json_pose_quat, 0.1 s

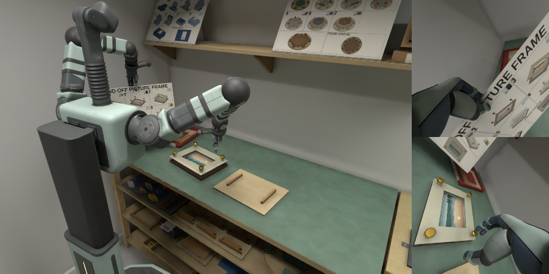R 454 -250 1034, 0 0 -100, 88 48 0, 44, tips 12 11 105, 20 68 106, 5 68 105, -8 34 56. L 491 262 1247, -12 -16 -98, -57 -79 20, 0, tips 13 -32 104, 17 -42 105, 3 -42 105, -11 -42 101. Base. Camera -527 -744 1617, 79 44 -43, 49 -87 -1
{"right": {"position": [0.454, -0.250, 1.034], "rotation": [0.001, 0.509, 0.861, 0.001], "gripper": 0.044, "thumb": [0.012, 0.011, 0.105], "index": [0.020, 0.068, 0.106], "middle": [0.005, 0.068, 0.105], "ring": [-0.008, 0.034, 0.056]}, "left": {"position": [0.491, 0.262, 1.247], "rotation": [0.094, 0.947, -0.307, -0.033], "gripper": 0.000, "thumb": [0.013, -0.032, 0.104], "index": [0.017, -0.042, 0.105], "middle": [0.003, -0.042, 0.105], "ring": [-0.011, -0.042, 0.101]}, "base": [0.000, 0.000, 0.000]}

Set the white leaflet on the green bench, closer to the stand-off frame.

{"right": {"rotation": [0.001, 0.509, 0.861, 0.000], "gripper": 0.045, "ring": [-0.008, 0.034, 0.055]}, "left": {"position": [0.488, 0.256, 1.248], "rotation": [0.091, 0.928, -0.360, -0.038], "thumb": [0.016, -0.057, 0.091], "index": [0.016, -0.024, 0.096], "middle": [0.004, -0.037, 0.102], "ring": [-0.010, -0.041, 0.101]}}
